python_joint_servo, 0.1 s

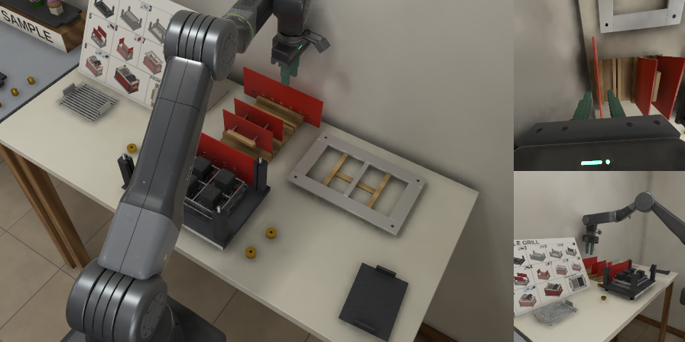R joints -14 65 34 -1 77 -76, 785 113 148, 5 0 -100, -100 0 -5, 30. Torso joints 533. Base. Camera -95 -343 984, 53 33 -78, 55 -84 2
arm.servo_j([-0.247, 1.135, 0.599, -0.011, 1.352, -1.320])
arm.gripper.move(0.030)
torso.move(0.533)
base.move(0.000, 0.000, 0.000)

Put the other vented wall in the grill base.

arm.servo_j([-0.246, 1.151, 0.608, -0.011, 1.328, -1.321])
